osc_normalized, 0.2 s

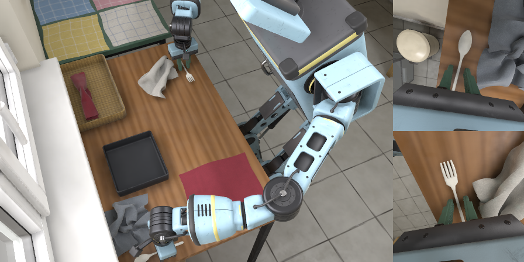R 312 -331 16, 0 1 -100, 100 0 0, 24. L 657 350 15, 11 -1 -99, 0 -100 1, 26. Base. Camera 692 705 1148, -22 -52 -83, -92 39 0

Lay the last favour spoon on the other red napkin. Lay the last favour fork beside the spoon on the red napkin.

[0.000, 0.000, 0.000, 0.000, 0.000, 0.000, 0.63, 0.001, -0.001, 0.002, 0.000, 0.000, 0.000, 0.60, 0.000, 0.000, 0.000]
